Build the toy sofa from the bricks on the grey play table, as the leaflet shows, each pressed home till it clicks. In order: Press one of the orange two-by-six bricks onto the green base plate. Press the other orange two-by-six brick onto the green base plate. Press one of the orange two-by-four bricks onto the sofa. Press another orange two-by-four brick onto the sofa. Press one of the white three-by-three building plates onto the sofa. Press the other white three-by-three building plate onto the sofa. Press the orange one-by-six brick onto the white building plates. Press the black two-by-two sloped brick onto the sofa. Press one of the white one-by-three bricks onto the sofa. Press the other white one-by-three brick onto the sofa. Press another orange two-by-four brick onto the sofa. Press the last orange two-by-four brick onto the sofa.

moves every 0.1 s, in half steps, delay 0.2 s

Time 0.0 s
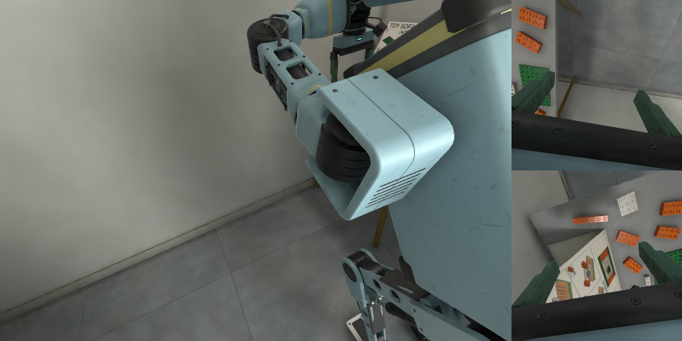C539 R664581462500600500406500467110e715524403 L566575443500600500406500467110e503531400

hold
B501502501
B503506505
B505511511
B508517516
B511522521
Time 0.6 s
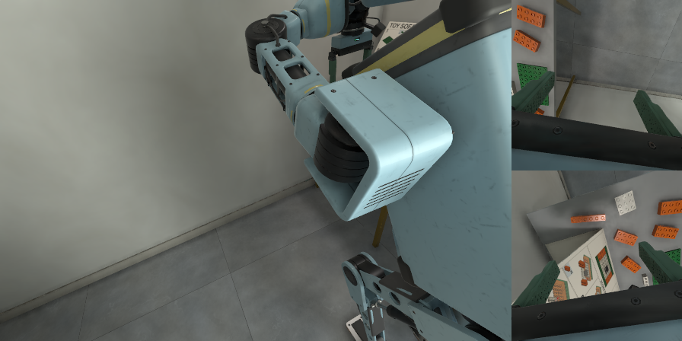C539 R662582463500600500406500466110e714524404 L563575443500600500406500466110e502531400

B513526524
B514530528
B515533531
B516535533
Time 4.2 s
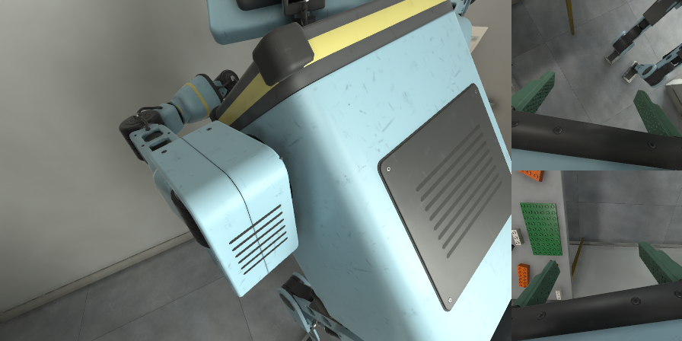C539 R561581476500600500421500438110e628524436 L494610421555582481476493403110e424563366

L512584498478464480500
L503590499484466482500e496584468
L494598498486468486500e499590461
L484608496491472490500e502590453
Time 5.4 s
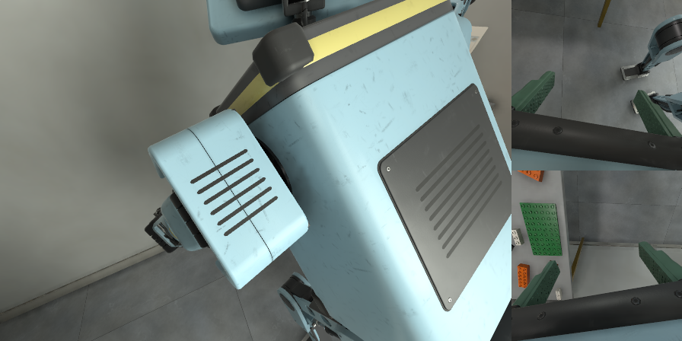C539 R561581476500600500421500438110e628524436 L468686407560580507517496402110e426614333

L404630393506506528500e525546419
L437600424506486511500e535542432
L472566473509462493500e542538452
L495540513513442479500e544532468
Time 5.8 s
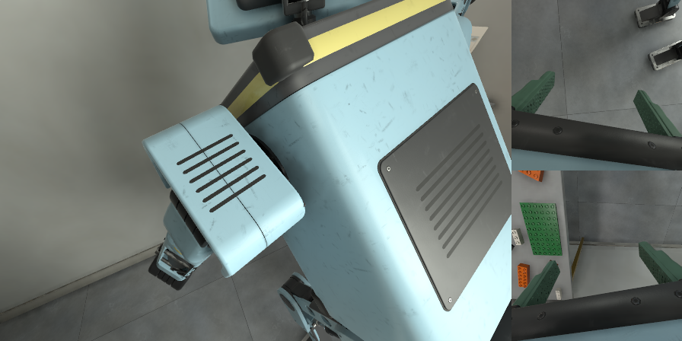C539 R561581476500600500421500438110e628524436 L448714386544589510516504401110e431624316

L499526528515432474500e545528475
L491526522513430473500e547526476
L482528512510428476500e546524478
L474534496505428478500e545522475
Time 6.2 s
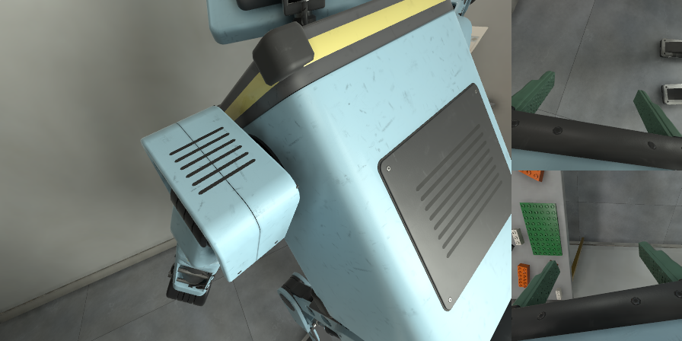C539 R561581476500600500421500438110e628524436 L447721388547581536554506416110e439629311

L469540481502430479500e544520477
L467546465500432480500e544518477
L469548450496436483500e542516477
L473552439493438486500
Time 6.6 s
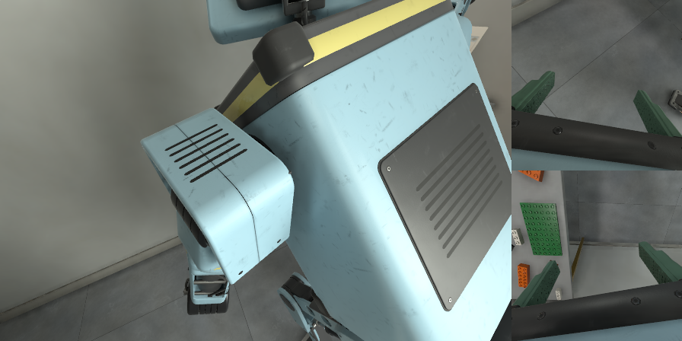C539 R561582476500600500421500438110e628524436 L440730384531572562591495460110e451635305

L478554428490440487500
L482552423490446487500
L489550417489450489500
L497546419487454490500
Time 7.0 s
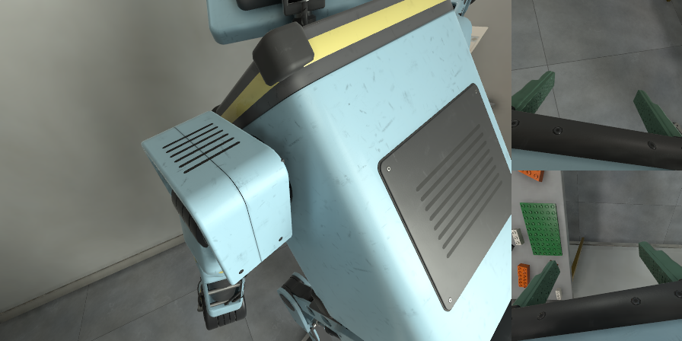C539 R561581476500600500421500438110e628524436 L436740371512574567599485499110e457637301

L501542420486460492500
L504538424488464493500
L508534430490468494500
L508528440490474494500
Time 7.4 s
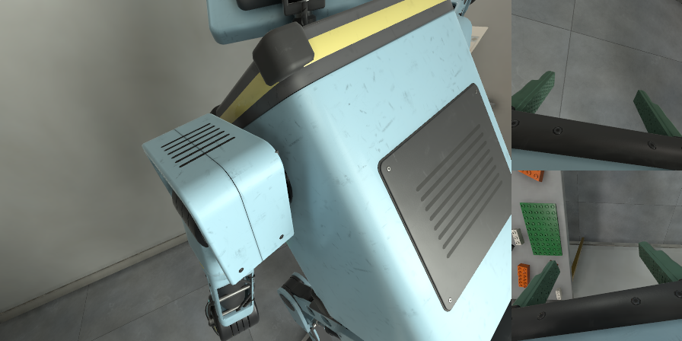C539 R561581476500600500421500438110e628524436 L436751351495580560591479535110e464638296

L508522449491480496500
L508516460493484497500
L507510473494488498500
L504506486
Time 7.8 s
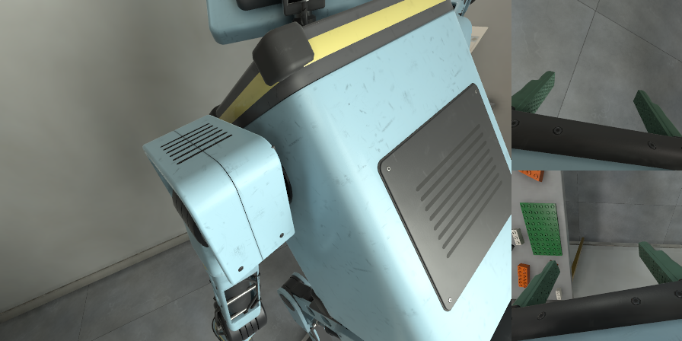C539 R561581476500600500421500438110e628524436 L437756340489584553583479551110e468638294

L500502496
hold
hold
hold
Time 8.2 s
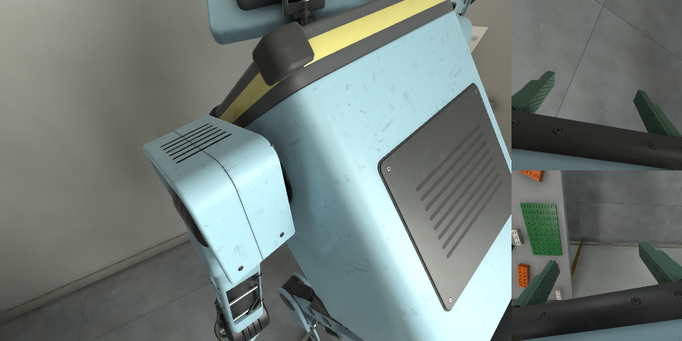C539 R561581476500600500421500438110e628524436 L438756338488584552582479554110e468638294

hold
R498502499
R496506498499498502500
R495514496497498503500e506522507
R494520493494498504500e508536512
R493526491493498506500e510546513
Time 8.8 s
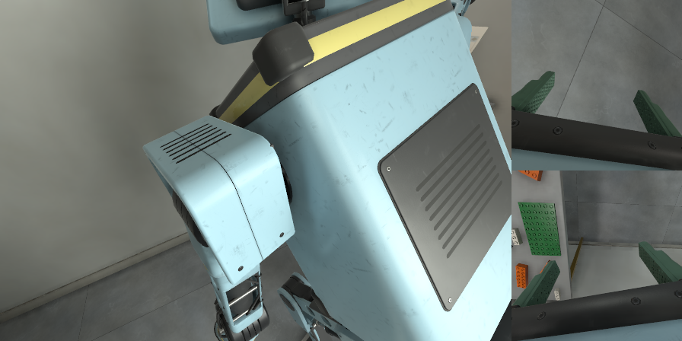C539 R561583475499600499422499438110e629525437 L438756338488584552582479553110e468638293

R494530489492498508500e511550511 L502500501
R496534488492500508500e517558507
R501536487494502510500e518566503
R509540489493504512500e524572495
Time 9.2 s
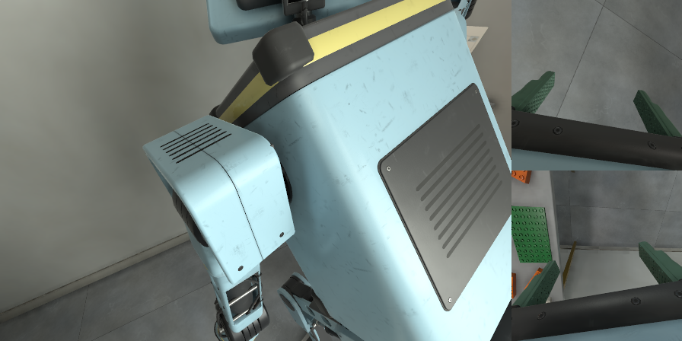C539 R559589473494600494423491437110e631536439 L438756338488584552582479553110e468638294

R520540489493508512500e530574486
R531540489494512510500e532576476
R541538491494516508500e535572467 Le499498502
R554536490495518507500e537568457
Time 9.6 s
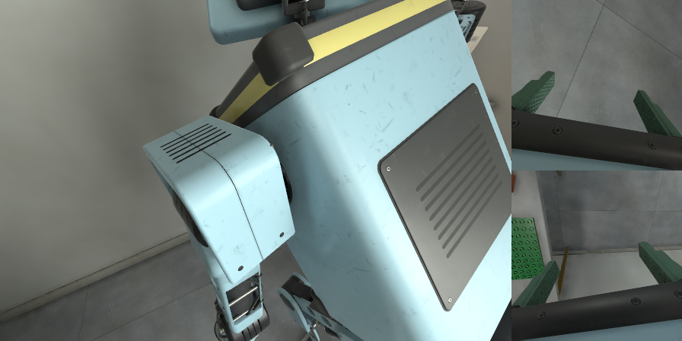C539 R563598471485598489420481442110e637552436 L438756338488584552582479553110e468638294

R574538490495524502500e544562442
R585532488497528501500e543550433
R590526486499528497500e542540426
R598522483500530494500e539530423
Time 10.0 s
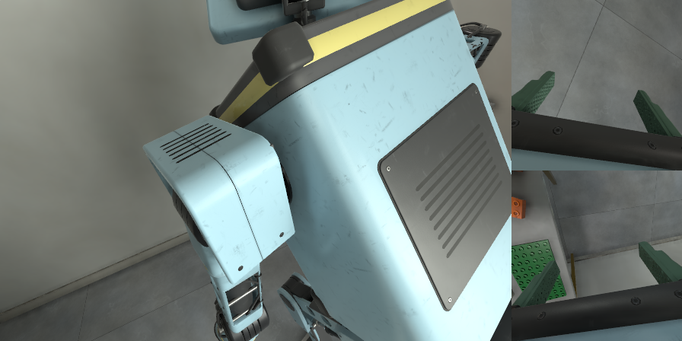C539 R575604469480597489414477455110e644563428 L438756338488584552582479553110e468638293

R602514480502530490500e534518423
R603508476501530487500e532506422
R602500473502530486500e531494422
R597496471502526486500e524488428 Le503500503
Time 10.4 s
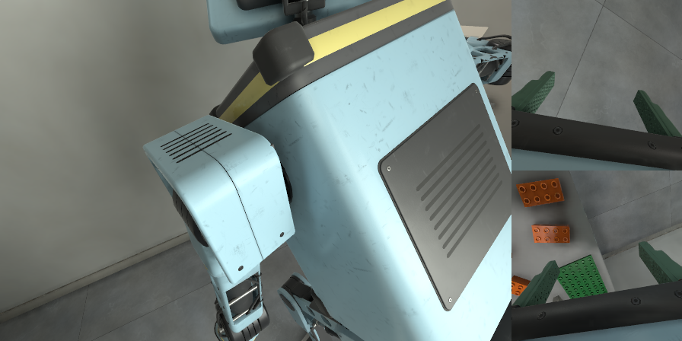C539 R597608465483598494405482475110e652570411 L438756338488584552582479553110e468638294

R588490472502524484500e517488438
R576488473502520486500e514484445
R564488477501518487500e510482454
R549488481502514490500e508484466
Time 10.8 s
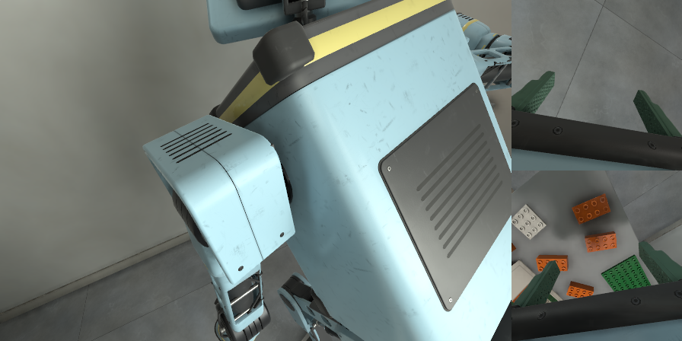C539 R617606460493600499400493494110e658568395 L438756338488584552582479553110e469638294

R531490487501508492500e504488476
R516494492
hold
R502500501501500498500
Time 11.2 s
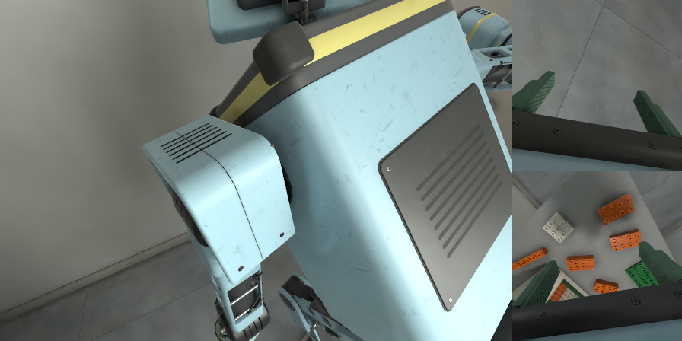C539 R626604456499600500400499502110e659565387 L438756338488584552582479553110e469638294

hold
hold
B501500500
B505500498
B513500496
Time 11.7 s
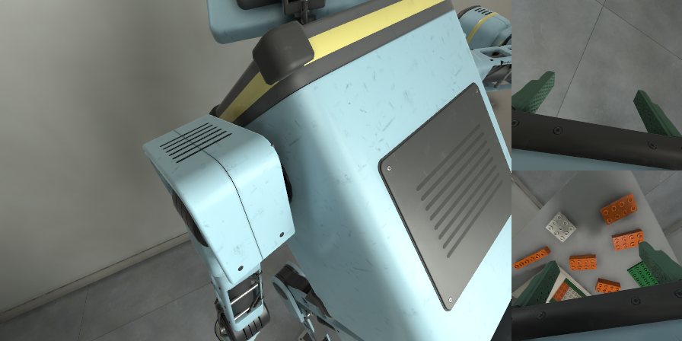C539 R627604456500600500400500502110e660565387 L438756338488584552582479553110e468638294

R497502501 B523501494
B532501493
B540501491
R499500502 B547502489
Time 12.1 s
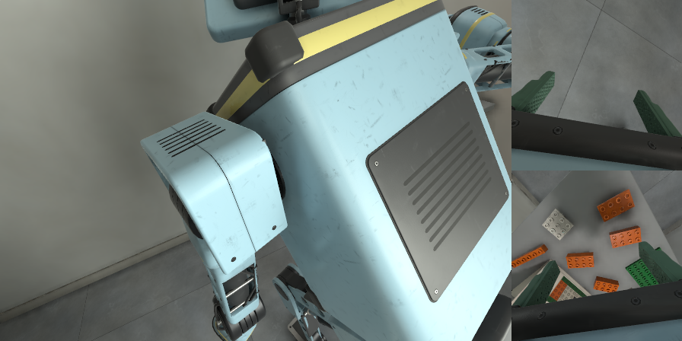C539 R624604460500600500400500503110e655565392 L434756344488584552583479552110e462638302

B553502487
B558502485
B563502484
B566502484
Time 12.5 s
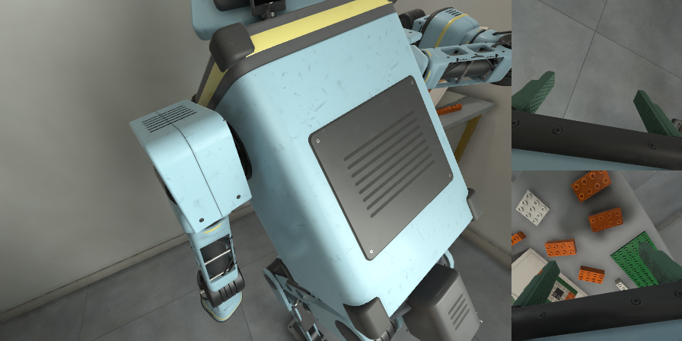C539 R617604471500600500400500506110e646565401 L423756362490584553584479550110e452638317

B569502483
B570502483
B570502483
B570501483
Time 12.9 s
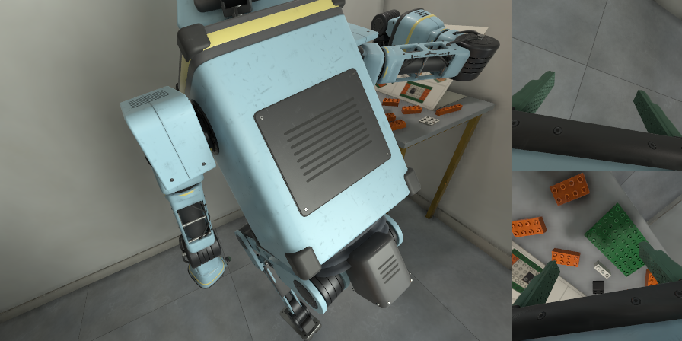C539 R604604492500600500401500512110e629565423 L405756393493584553587479545110e429638351

B567501483
B564502484
B559502485
B554502487
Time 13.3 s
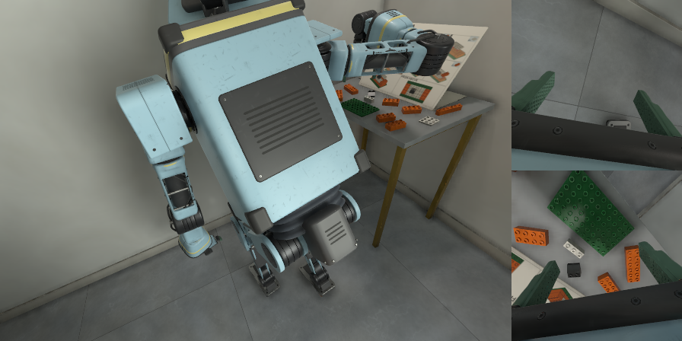C539 R594604512500600500401500517110e615565441 L390756424496584553589479541110e412638379

B548502488
B541501490
B533501492
B526501494
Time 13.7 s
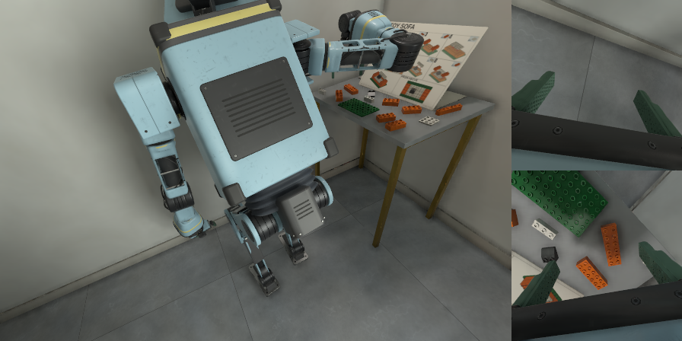C539 R587604528500600500402500521110e606565455 L380756447498585553590479537110e401638401

B517501496
B508500498
hold
hold
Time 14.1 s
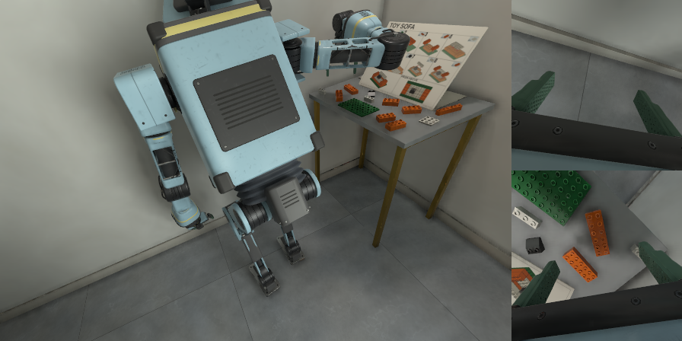C539 R584604535500600500403500523110e603565460 L375757457499585553591479536110e396638409

L500500500
hold
hold
hold
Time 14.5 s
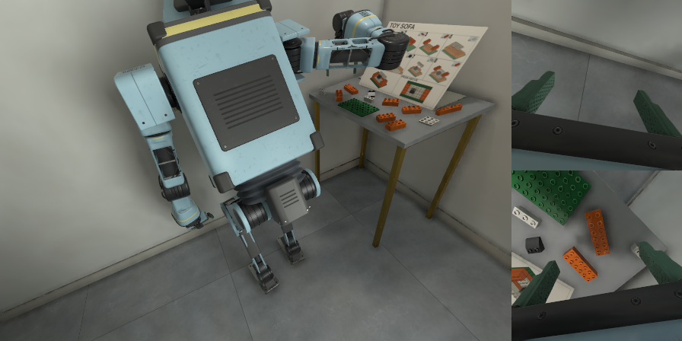C539 R585604534500600500403500523110e603565460 L376756457499584554591479536110e397638409

R500520500500500500460
R497544501500500500460
R497562501500500500460
R499570502500500500460
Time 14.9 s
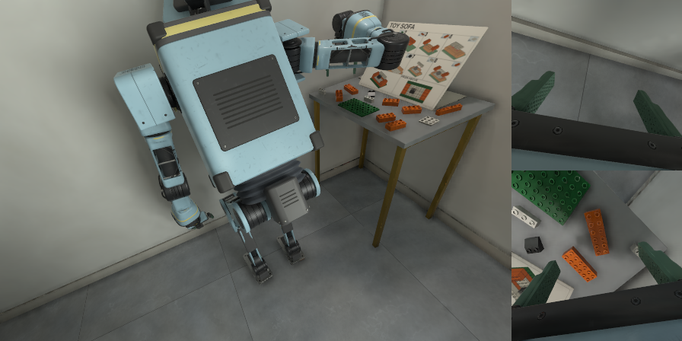C539 R584607534500600500403500523094e603566460 L376756457499584554591479536110e397638409

R499564502500498500473
R497548501
R497524501
R500508500
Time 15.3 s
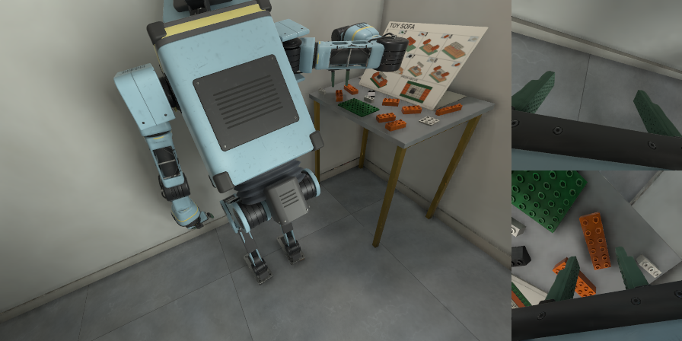C539 R584621535500600500402500522046e602567459 L376756457499584554591479536110e397638409

hold
hold
R500512500
R501524498502502501500
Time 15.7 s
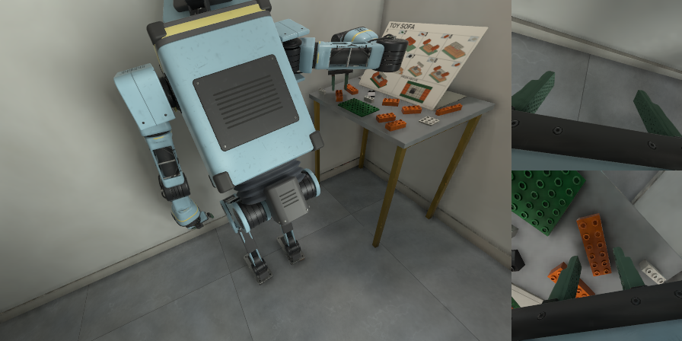C539 R584623535500600500402500522046e602568459 L376756457499584554591479536110e397638409

R501526498e500498496
R500522500
R500520500
R500518500
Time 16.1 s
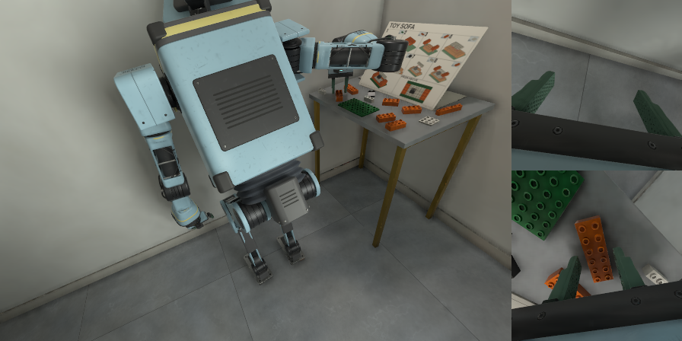C539 R584628534500600501403500523046e602568458 L376756457499584554591479536110e397638409

R500512500
hold
hold
hold
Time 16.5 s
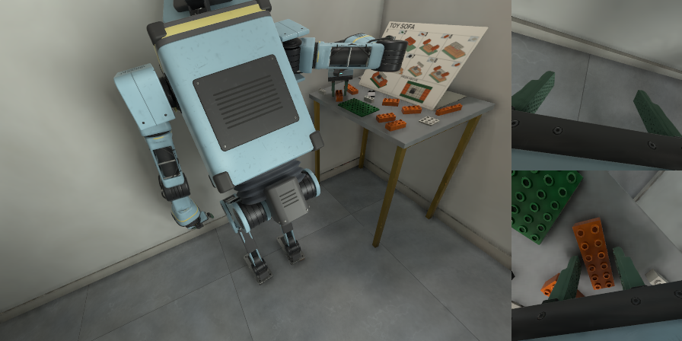C539 R584631534500600501403500523046e602568459 L376756457499584554591479536110e397638409

R500500500500500500460
R500500500500500500460
R500500500500500500461
hold
R500486500
R500462500
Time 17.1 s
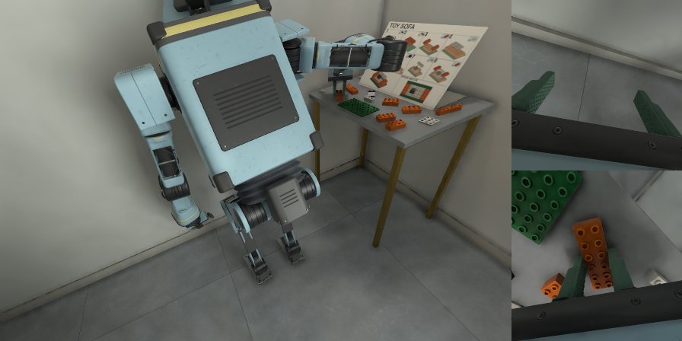C539 R584631534500600501403500523030e602568459 L376756457499584554591479536110e397638409

R505452478500488500500
R512460440499470502500
R519478408499456502500
R524492391500448500500
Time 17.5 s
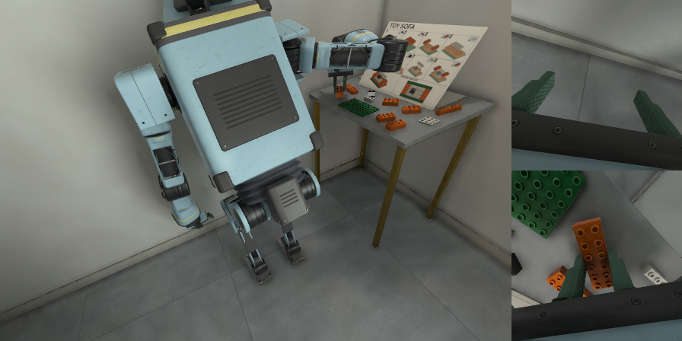C539 R585623531500600501401500516030e601567452 L376756457499584554591479536110e397638409

R525500389500446500500
R522502396500448500500
R517512414500456500500
R511526444500470500500
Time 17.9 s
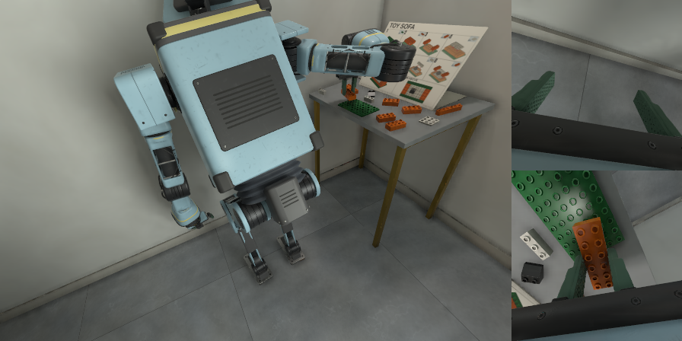C539 R590621508499600501402500478030e592566427 L376756457499584554591479536110e397638409

R506528470498484499500
R502516490
hold
hold
